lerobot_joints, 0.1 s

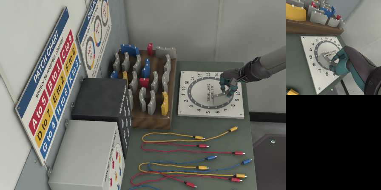R joints -76 53 -51 135 -22 2 112, 388 48 12, 6 0 -100, 65 -76 4, 3, tips 15 34 124, 16 60 126, 7 45 63, -10 42 56, -22 42 51. Torso joints 709. Base. Camera 522 1101 1064, 13 -69 -71, -99 -12 -7
{"j1.pos": -76.0, "j2.pos": 52.6, "j3.pos": -51.4, "j4.pos": 135.3, "j5.pos": -21.8, "j6.pos": 2.0, "j7.pos": 111.9, "grip.pos": 4, "thumb_x.pos": 14.7, "thumb_y.pos": 34.3, "thumb_z.pos": 124.1, "index_x.pos": 15.9, "index_y.pos": 60.2, "index_z.pos": 125.5, "middle_x.pos": 6.5, "middle_y.pos": 45.1, "middle_z.pos": 62.6, "ring_x.pos": -10.4, "ring_y.pos": 42.4, "ring_z.pos": 55.8, "little_x.pos": -22.0, "little_y.pos": 41.9, "little_z.pos": 51.1, "t1.pos": 709.2, "forward.pos": 0.0, "left.pos": 0.0, "turn_left.pos": 0.0}

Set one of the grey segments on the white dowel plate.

{"j1.pos": -76.0, "j2.pos": 55.7, "j3.pos": -50.3, "j4.pos": 135.0, "j5.pos": -20.0, "j6.pos": 0.1, "j7.pos": 113.4, "grip.pos": 0, "thumb_x.pos": 17.7, "thumb_y.pos": 46.3, "thumb_z.pos": 121.1, "index_x.pos": 17.5, "index_y.pos": 49.2, "index_z.pos": 121.7, "middle_x.pos": 6.5, "middle_y.pos": 45.1, "middle_z.pos": 62.4, "ring_x.pos": -10.6, "ring_y.pos": 42.6, "ring_z.pos": 55.6, "little_x.pos": -21.4, "little_y.pos": 41.1, "little_z.pos": 51.6, "t1.pos": 709.2, "forward.pos": 0.1, "left.pos": 0.1, "turn_left.pos": 0.0}
